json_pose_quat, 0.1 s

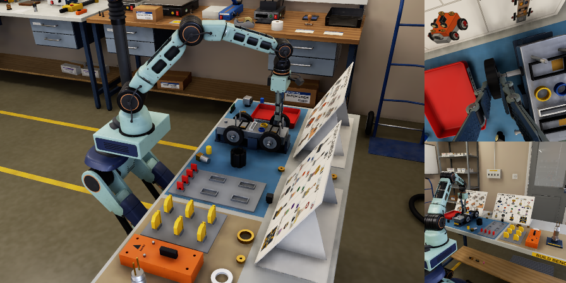R 578 230 97, 0 1 -100, 0 -100 -1, 18. Base. Camera 877 -1221 848, -33 79 -51, 93 37 -3
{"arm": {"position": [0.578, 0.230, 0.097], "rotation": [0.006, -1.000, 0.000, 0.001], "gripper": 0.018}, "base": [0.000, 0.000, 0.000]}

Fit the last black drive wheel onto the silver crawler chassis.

{"arm": {"position": [0.578, 0.225, 0.097], "rotation": [0.002, -1.000, 0.000, 0.001], "gripper": 0.000}}
